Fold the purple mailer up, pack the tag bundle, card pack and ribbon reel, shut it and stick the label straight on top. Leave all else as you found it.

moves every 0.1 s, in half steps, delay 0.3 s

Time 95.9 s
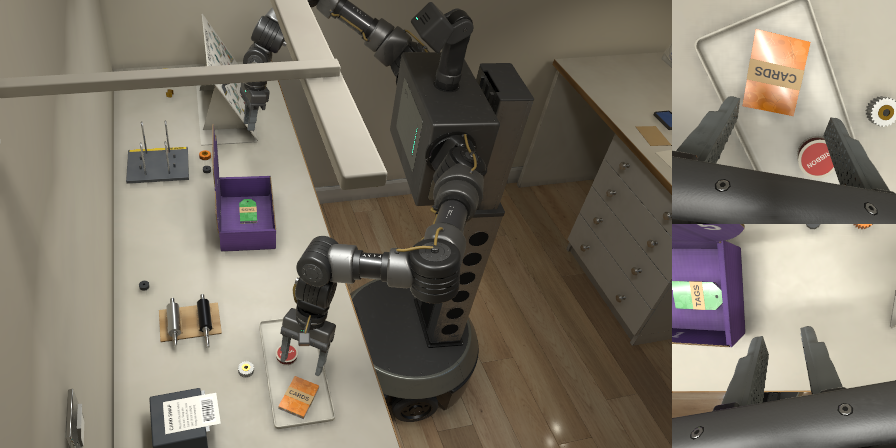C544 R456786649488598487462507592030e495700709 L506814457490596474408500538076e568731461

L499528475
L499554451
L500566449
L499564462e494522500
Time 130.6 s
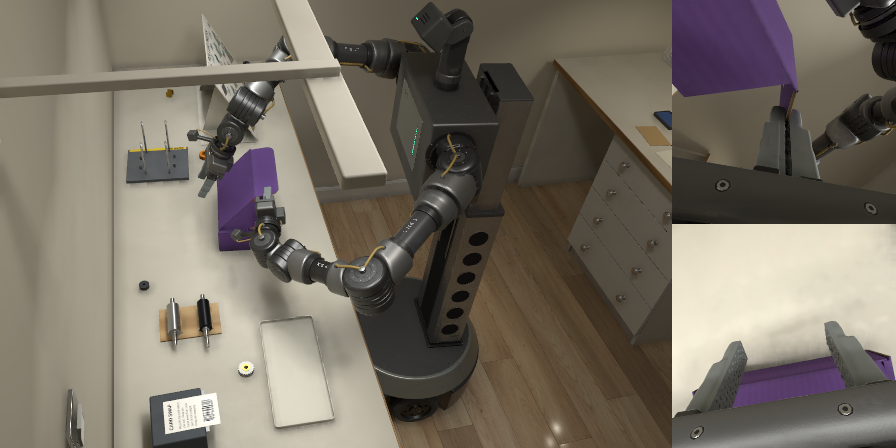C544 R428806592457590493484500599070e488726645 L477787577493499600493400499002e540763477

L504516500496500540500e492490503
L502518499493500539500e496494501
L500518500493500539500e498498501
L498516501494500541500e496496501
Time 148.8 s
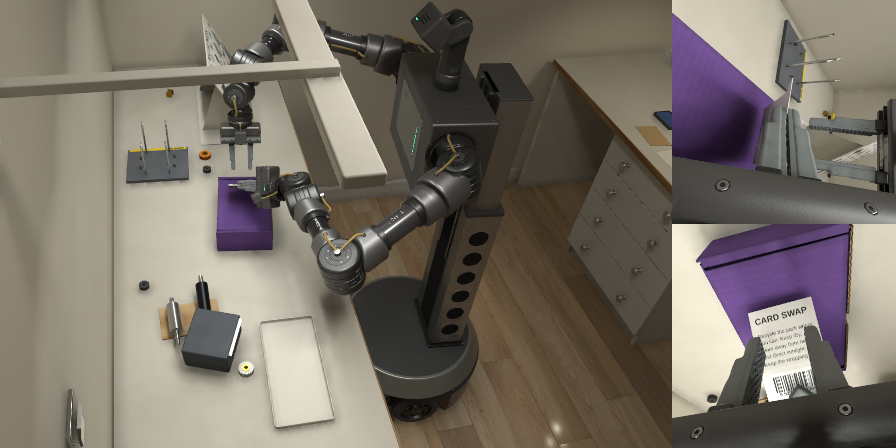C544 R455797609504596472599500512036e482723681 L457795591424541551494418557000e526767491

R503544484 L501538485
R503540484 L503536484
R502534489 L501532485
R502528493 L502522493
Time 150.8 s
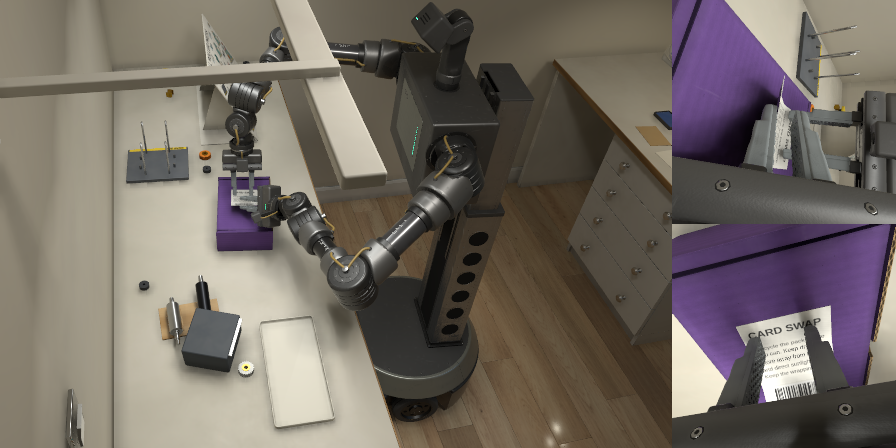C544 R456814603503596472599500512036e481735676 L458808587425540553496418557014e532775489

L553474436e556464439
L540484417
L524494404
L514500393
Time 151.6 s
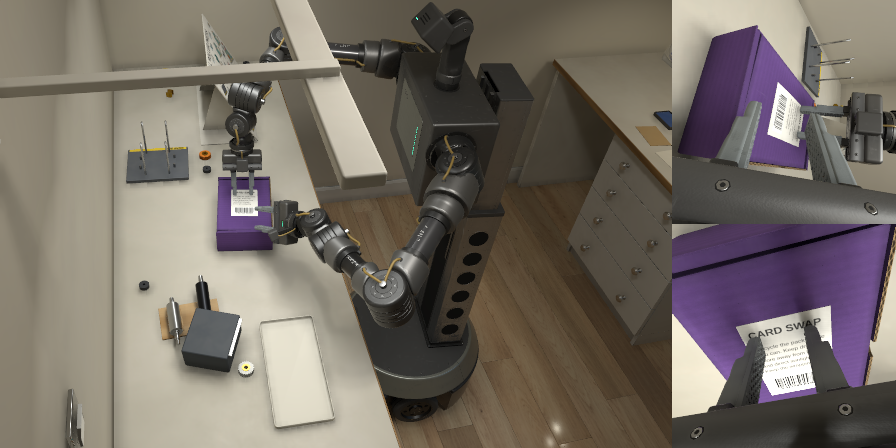C544 R456814603503596472599500512036e481735676 L471802560425540552496418557040e557764467

hold
hold
hold
R504492475
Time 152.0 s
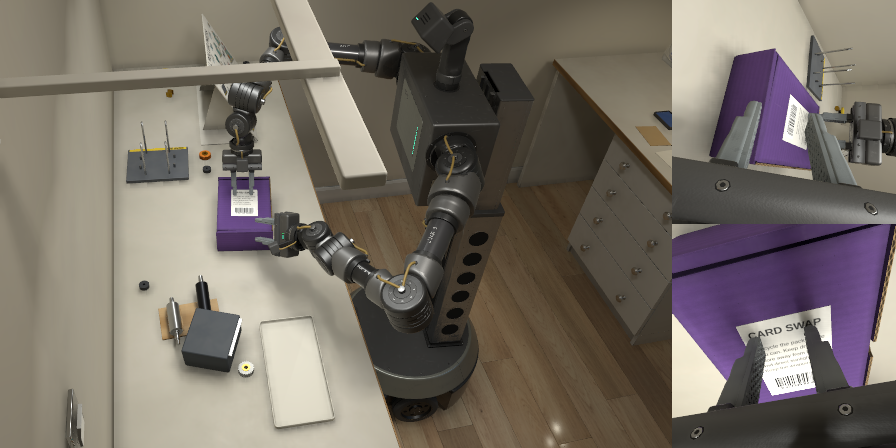C544 R456814603503596472599500512036e481735676 L471802555425540553496418557040e560763466

R506484453
R506496453
R504516477
R501520497
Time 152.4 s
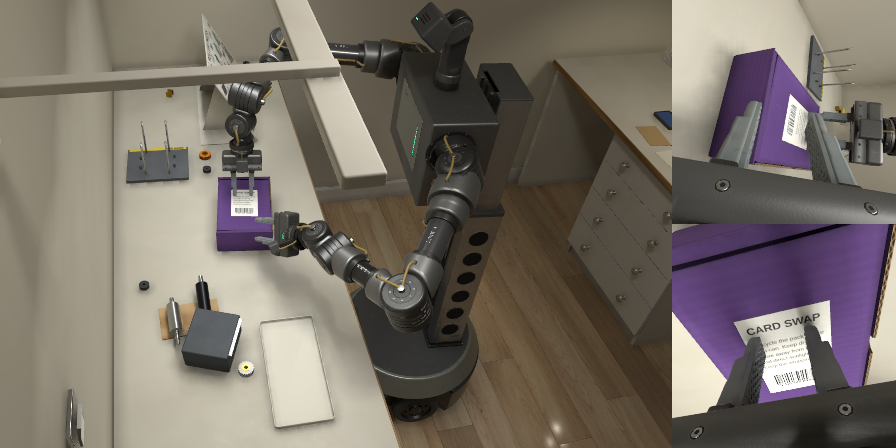C544 R457813599503596472599500512036e481734672 L471802555425540552496418557040e560764466

R498504501
R501490485
R503476467
R506482464
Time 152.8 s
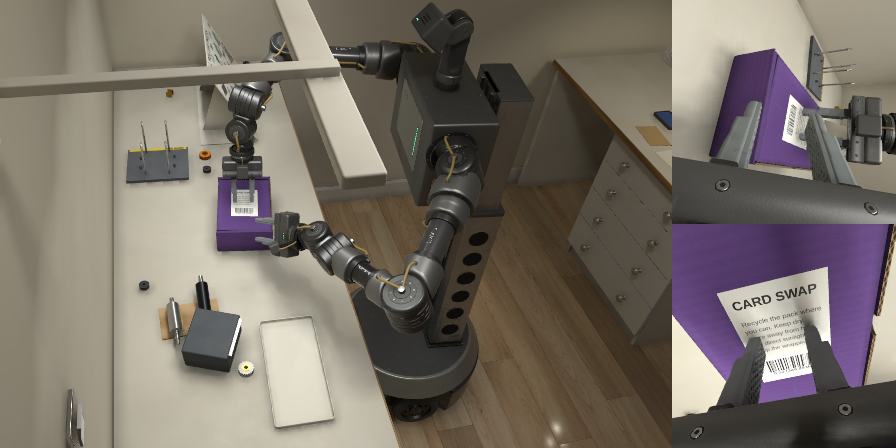C544 R457814596503596472599500513036e481735669 L472801555425540553496418557040e560763466

R505504475
R504520488e503504484
R500522496e501506491 L499500503
R499514498
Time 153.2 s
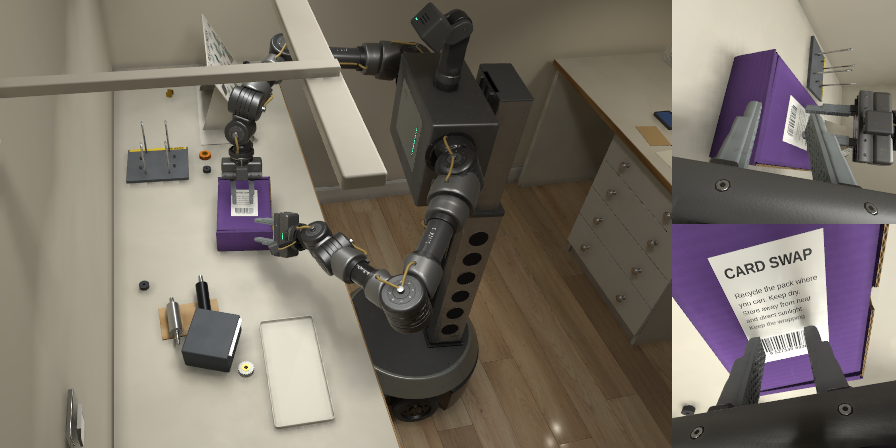C544 R458812590503596473599500512036e482734663 L471802554425540553496418557040e560764466

R500504496
R501490480
R503476463
R504482460
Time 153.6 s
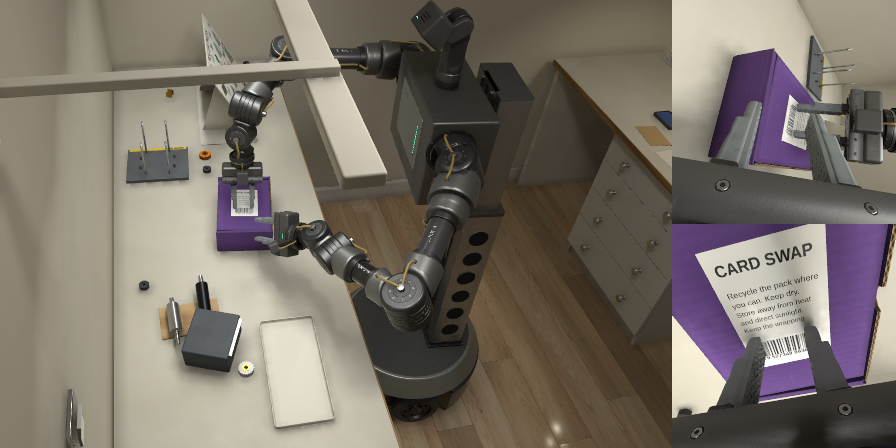C544 R458814589503596473599500512036e483734662 L472802555425540553496418557040e559763466

R505504473
R504520488
R500522496
R500514500
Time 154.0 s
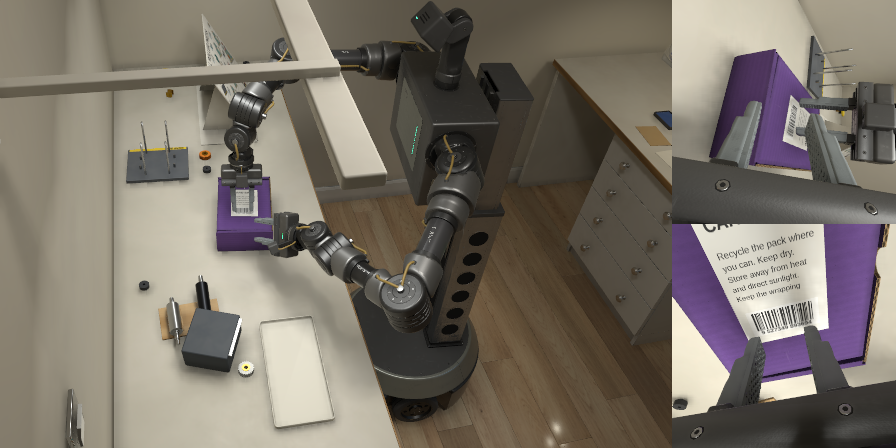C544 R459812582503596473599500512036e484733655 L471802554425540553496418557040e560763466

R500508500
hold
hold
hold
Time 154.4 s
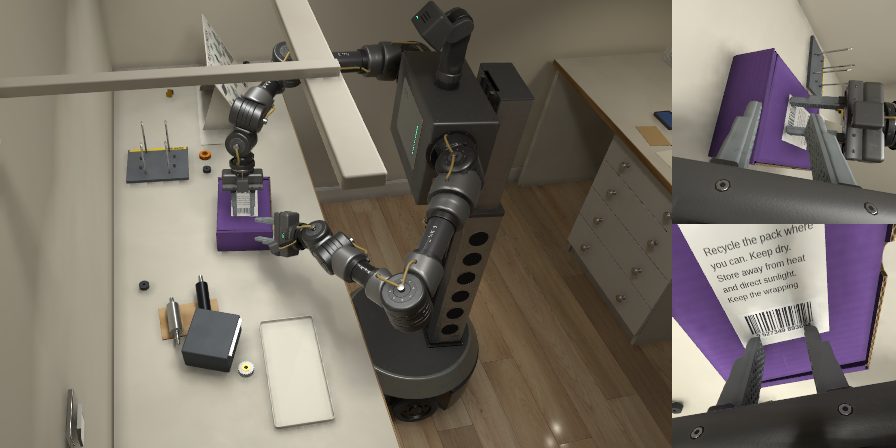C544 R459814582503596472599500512036e484735654 L472802555425540553496418557040e560763466

R498464507
R496424518501500497514
R491410546500500500500
R494430577
R489448598
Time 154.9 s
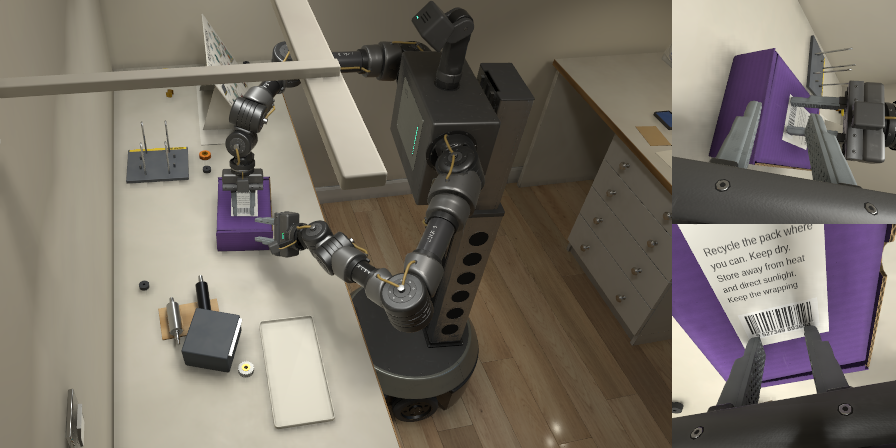C544 R459810582503596473599500512036e484730656 L471802555425540553495418557040e560763466

R486456606e496466599
R485460604e503464595
R489462596e510456586
R493474562e509468552
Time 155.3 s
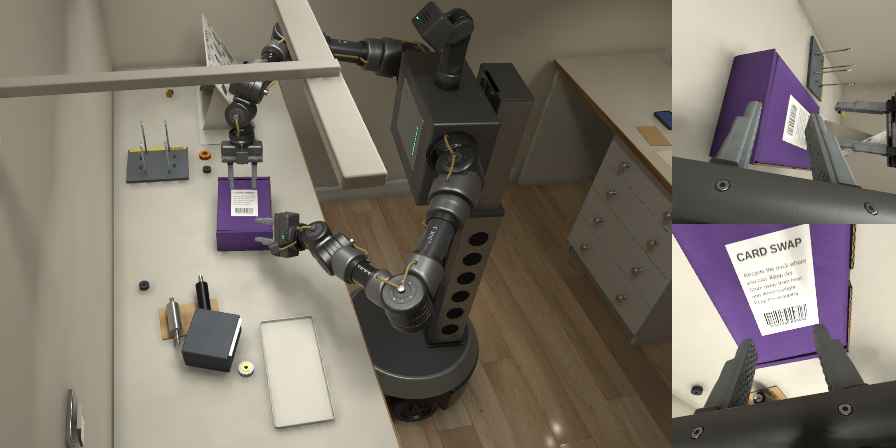C544 R457796598503596472599501512050e483723674 L471802555425540553496418557040e560763466

Re504484518
R501502502
hold
hold
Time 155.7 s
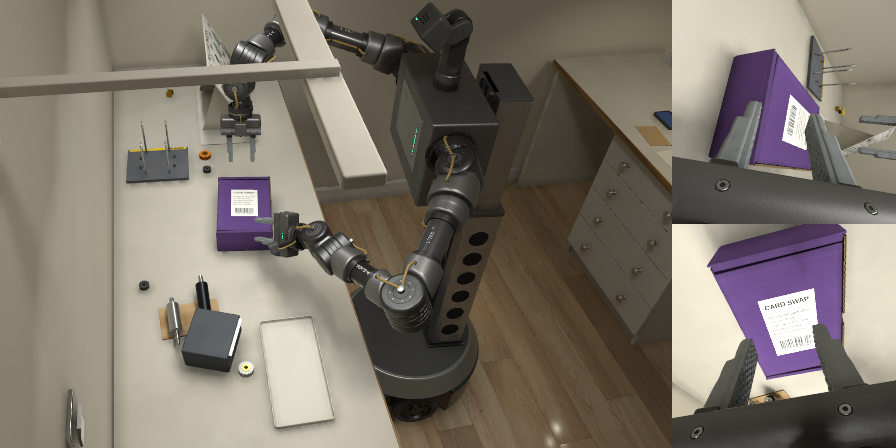C544 R455790614503596472599500512050e484716686 L471801555425540553496418557040e560763466

hold
L487500466500480489516
L474502429502460476500
L467500406502450471500e489452493
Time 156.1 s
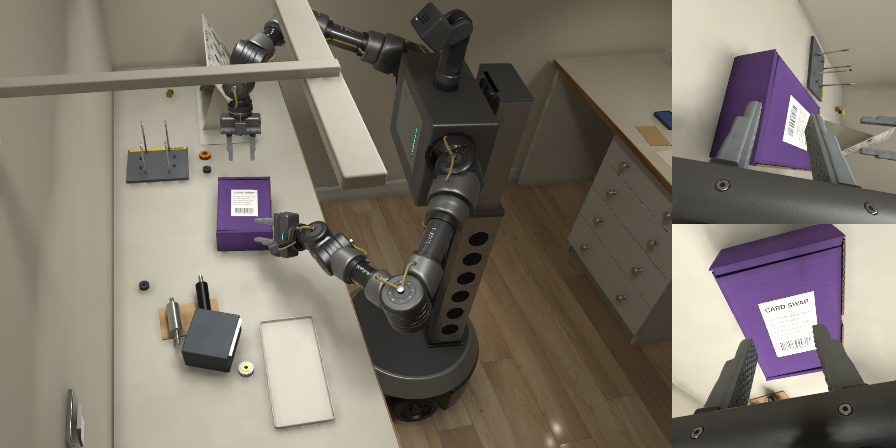C544 R455790614503596473599500512050e484716686 L471802555425540553496418557040e560763466

L469500405502450471500
L470500409502450471500
L470500409502448470500
L472502408502450470500
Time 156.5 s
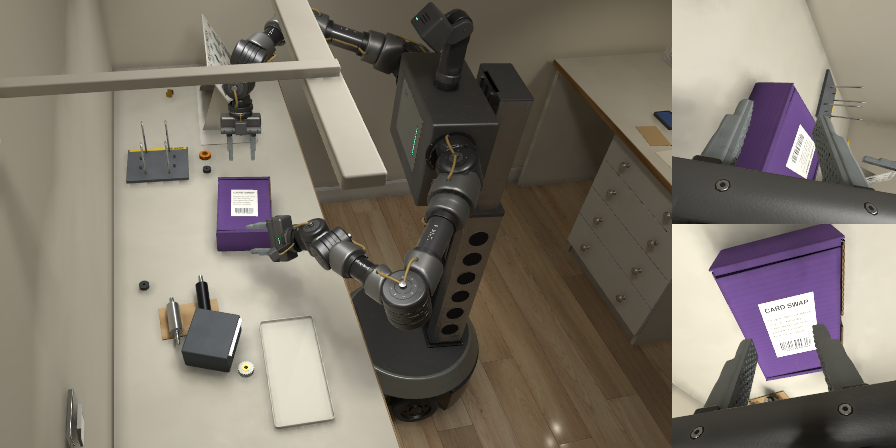C544 R455790614503596473599500512050e484716686 L466802541421551533469420551056e558756465

L473502405502448470500
L476506407502448470500
L477514410502452471500
L482536423501466478500e470488516
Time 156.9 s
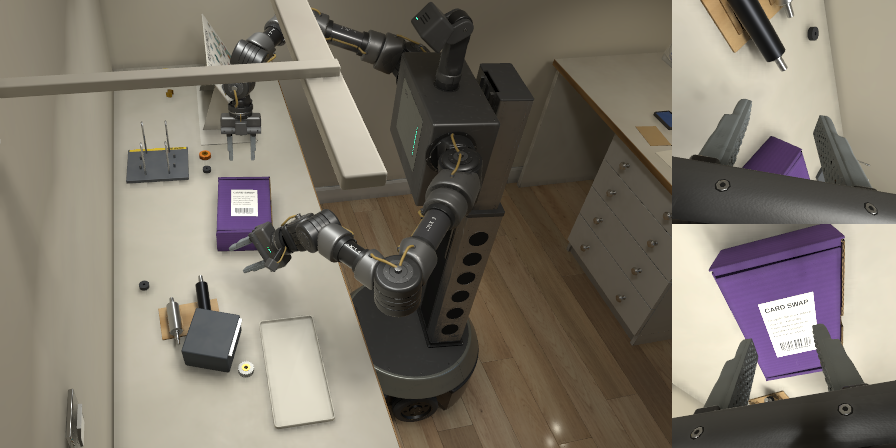C544 R455790614503596473599500512050e484716686 L460802522426567507439428533056e550748468

L489556442500482487500
L494564462
L498562473499498498500
L500554483
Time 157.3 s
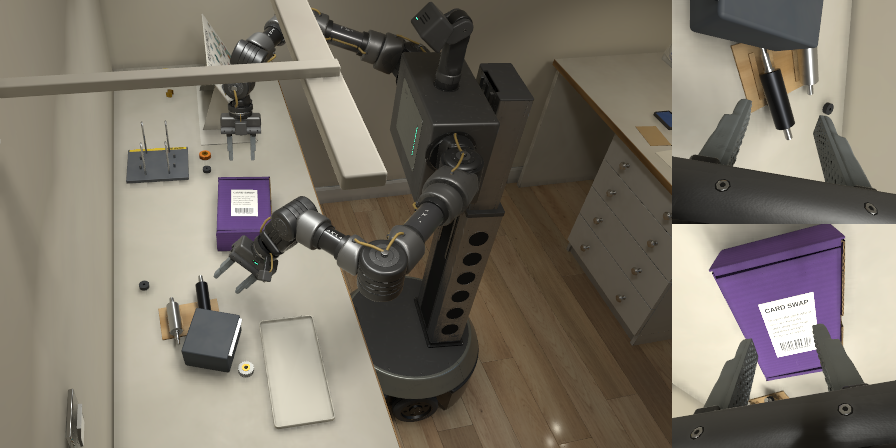C544 R455790614503596473599500512050e484716686 L456807505439578488421440512056e544745472

L498548490
L499530496
hold
hold
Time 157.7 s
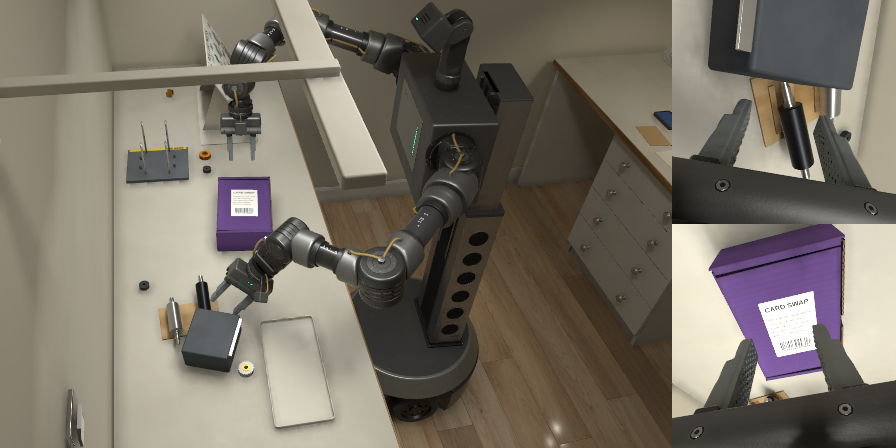C544 R455790614503596473599500512050e484716686 L456819500440579487420441511056e545751471

hold
hold
hold
L501498502
hold
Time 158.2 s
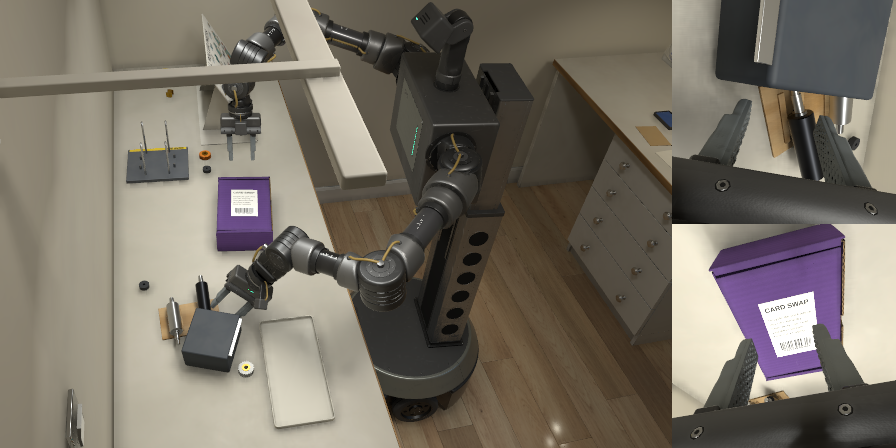C544 R455790614503596473599500512050e484716686 L455821500440579487420441511056e545752471

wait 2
L498502488
L495504476
L496506467
L496506472
L497506469
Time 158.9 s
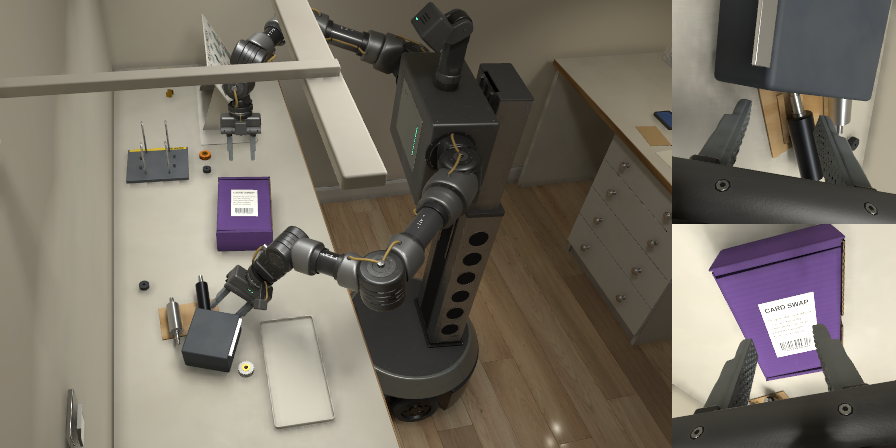C544 R455790614503596473599500512050e484716686 L455822497440579487420441511056e546752471

L496508461
L495512453
L494514444
L493510441
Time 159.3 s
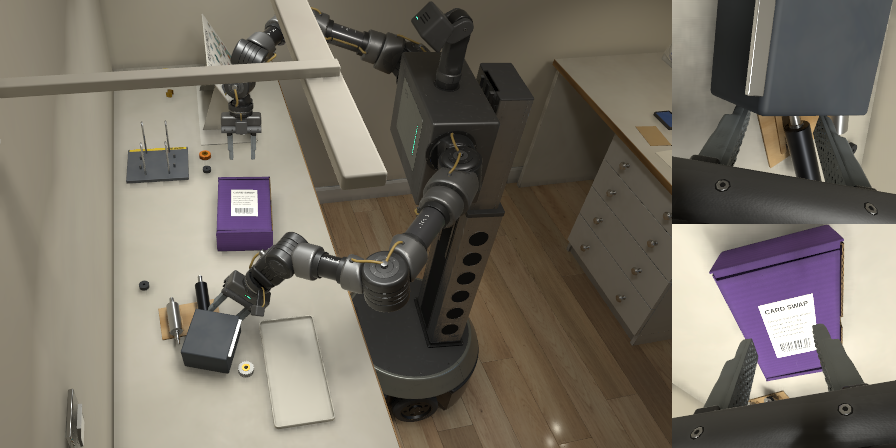C544 R455790615503596472599500512050e484716686 L454822495440579489420441511056e547753470

L493506436
L492504437
L492506437
L496504448
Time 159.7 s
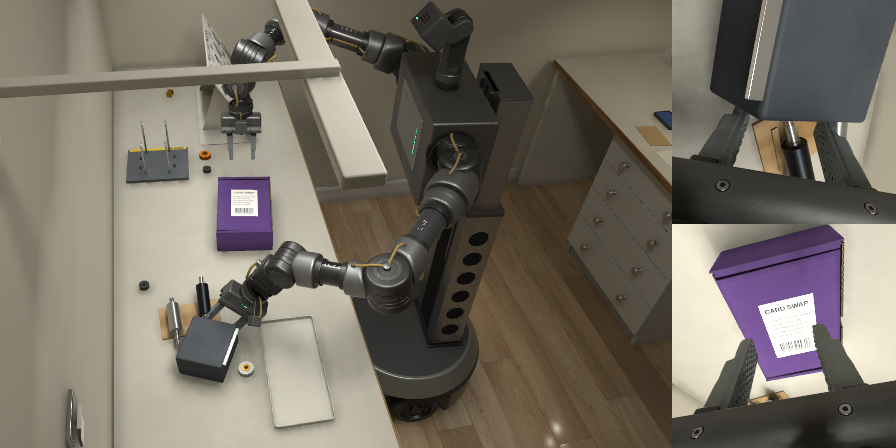C544 R455790615503596472599500512050e484716686 L453823488440580490420441512056e549753469

hold
hold
hold
hold
